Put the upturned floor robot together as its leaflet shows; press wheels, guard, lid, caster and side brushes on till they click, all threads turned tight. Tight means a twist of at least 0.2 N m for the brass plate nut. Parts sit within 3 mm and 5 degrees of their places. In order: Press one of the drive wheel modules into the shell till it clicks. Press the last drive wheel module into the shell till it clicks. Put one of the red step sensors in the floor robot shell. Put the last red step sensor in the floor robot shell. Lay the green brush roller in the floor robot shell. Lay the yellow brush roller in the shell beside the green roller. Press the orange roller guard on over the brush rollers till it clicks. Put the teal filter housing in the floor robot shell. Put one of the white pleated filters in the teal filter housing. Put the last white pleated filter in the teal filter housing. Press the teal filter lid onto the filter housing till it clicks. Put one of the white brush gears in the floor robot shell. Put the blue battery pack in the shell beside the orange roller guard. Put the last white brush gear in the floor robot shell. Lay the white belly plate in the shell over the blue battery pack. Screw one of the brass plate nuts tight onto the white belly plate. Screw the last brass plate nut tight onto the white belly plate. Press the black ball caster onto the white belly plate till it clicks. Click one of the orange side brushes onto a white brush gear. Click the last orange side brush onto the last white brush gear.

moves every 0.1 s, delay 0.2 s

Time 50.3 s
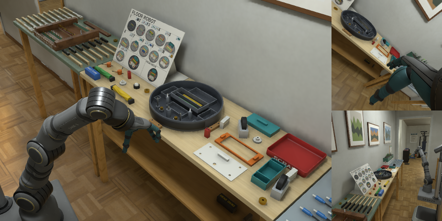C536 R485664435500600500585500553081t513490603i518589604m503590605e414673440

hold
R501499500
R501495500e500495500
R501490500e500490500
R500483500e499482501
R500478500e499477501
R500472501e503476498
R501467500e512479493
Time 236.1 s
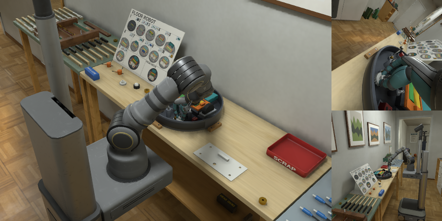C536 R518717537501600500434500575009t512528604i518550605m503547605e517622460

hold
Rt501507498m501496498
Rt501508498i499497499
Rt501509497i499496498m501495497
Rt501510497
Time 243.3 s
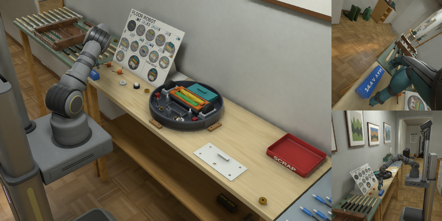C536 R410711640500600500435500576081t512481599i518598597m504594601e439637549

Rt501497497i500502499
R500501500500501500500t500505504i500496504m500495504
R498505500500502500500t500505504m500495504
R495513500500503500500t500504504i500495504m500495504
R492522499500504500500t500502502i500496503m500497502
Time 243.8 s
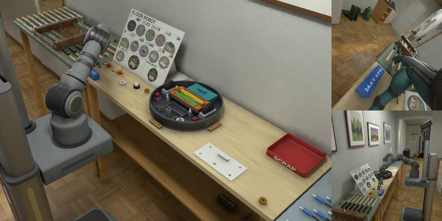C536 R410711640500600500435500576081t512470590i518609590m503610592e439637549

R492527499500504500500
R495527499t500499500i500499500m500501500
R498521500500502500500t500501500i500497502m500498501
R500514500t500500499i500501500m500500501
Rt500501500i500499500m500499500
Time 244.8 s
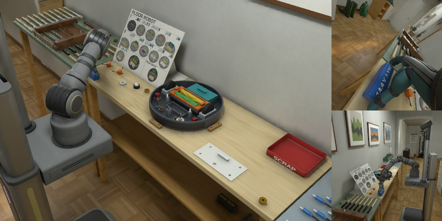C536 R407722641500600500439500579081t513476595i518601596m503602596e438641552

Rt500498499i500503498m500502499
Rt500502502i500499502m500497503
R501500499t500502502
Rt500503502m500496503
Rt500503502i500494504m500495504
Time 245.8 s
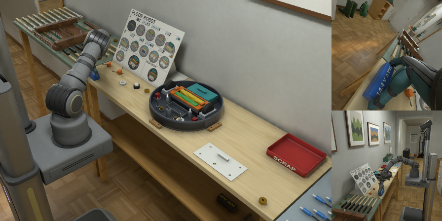C536 R407723641500600500439500579081t512482599i517595602m504594603e438641552

Rt500503501i500497501m500499500
Rt500510504i500494503m500498500
R501497499t500516505i500490503m500496500
R500491499t500517505i500488503m500494500
R500480499t500514504
R501464499i500487504m500492501
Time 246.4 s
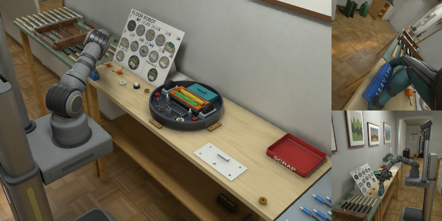C536 R407722641500600500439500579081t513482600i518593602m504592604e438641552

R507449494501500499500t499512503
R517440487
R532444476501499499500
R546458464500499498500
R558474455500499498500
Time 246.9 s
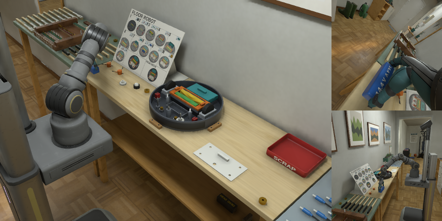C536 R409709639501600500439500579081t513484600i518594602m504593604e438634548

R564487450500499497500
R567495448
R568498448500499498500
R568500448500499498500t498511503i499486504m500491502
R568499448501499497500
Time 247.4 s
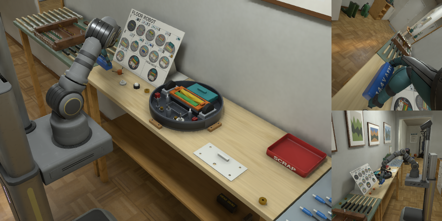C536 R430698624504600502438501579081t513484600i518594602m504593604e446622531

R568500447501499497500
R568499447501499497500
R568500447500499497500
R568499448500499497500
R567500448500499497500
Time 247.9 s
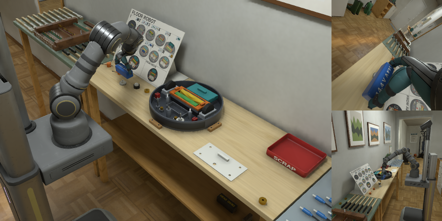C536 R456698604507600503437502578081t513484600i518593602m504592604e454619515

R567499448
R568499448500499498500
R568499448500499497500t498511503
R568500448501499497500
R567501448501499497500
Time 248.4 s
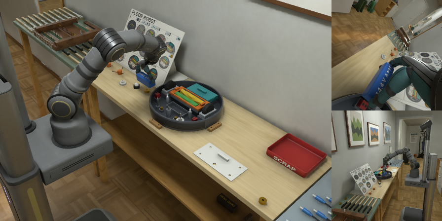C536 R483698584510599504436504577081t513484600i518593602m504592604e458620503

R564508451501499497500
R558519455
R544529465500500498500
R528534478
R513531490t498510502
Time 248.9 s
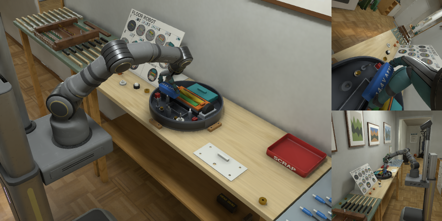C536 R508700565514599505435505576081t512483600i518593602m504592604e465627496

R504522497
R501513499
hold
hold
R500500500
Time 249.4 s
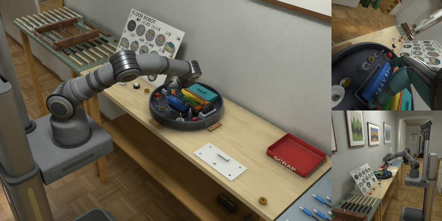C536 R515711559515599505435506576081t512484600i518593602m504592604e470634494

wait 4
R499499501
hold
hold
Rt499508502i500486504m501491501
hold
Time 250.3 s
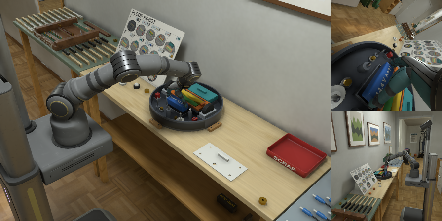C536 R515712559515599505436506576081t512484600i518593602m504592604e470634494

hold
R500500500499499501500
R501502500498499502500
R501504500497499503500
R501505500
R500505500
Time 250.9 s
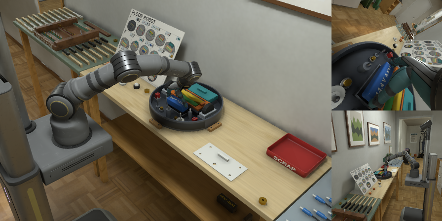C536 R515712559514599504435506576081t513484600i518593602m504592604e471635495

R500504500
R499502500
R498501499
R497500499
R497499500
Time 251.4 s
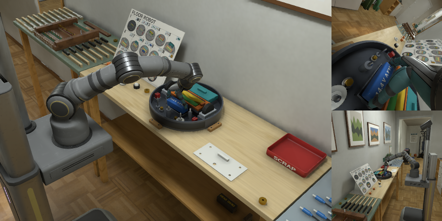C536 R515714559512599503435506575081t513484600i518593602m504592604e472636496

R497499501500500501500
R499500501499500504500
R500501502498500507500
R502501502497499509500
R503502503497499510500
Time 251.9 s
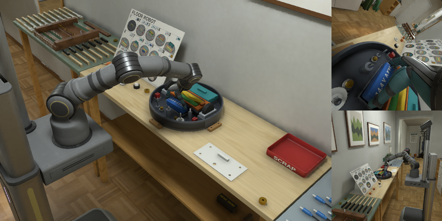C536 R515715559511599502435505576081t513483600i518592602m504591604e472636496

R503503503497499510500
R503504502497500509500
R502505502
R501505501
R500506501
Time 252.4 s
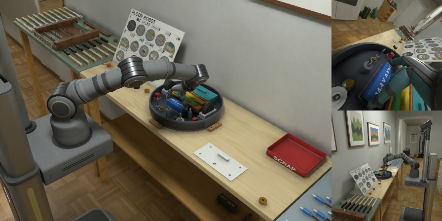C536 R516716560498600498434500575081t513483600i518592603m504591604e475643500

R500507501
R500508501
R500506501
R500504500
hold
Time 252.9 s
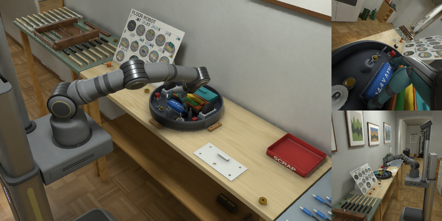C536 R516719560497600497434500575081t513483600i518592602m504591604e476646502

hold
R500500500t498508502i499489503m500493501
Rt499503501i500496502m500497501
Rt500499500i500501500m500501500
R500499500t500499499i500501499m500501499
R500495500t500498499i500501499m500502499
R500490500t498498499i500501499m500503498
R499481500t500496497i500505496m500507495
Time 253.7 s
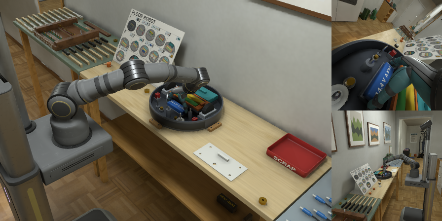C536 R516719560497600497434500575081t514481599i518594602m504592604e476646502

R500474500t499497498i500505497m500507496
R500473500t500500499m500505497
R500476500t500501500
R500483500
R500489500
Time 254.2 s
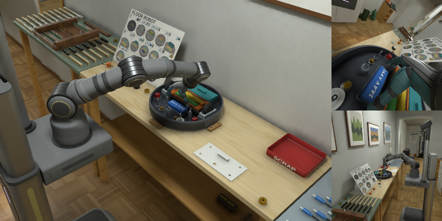C536 R516711560497600498434500575081t513478597i518599598m504600600e475643502

hold
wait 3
Rt500501500i500499500
Rt500503502i500497502m500498501
Rt502506504i501493504m501495503
Rt500509505i502491505m501492505
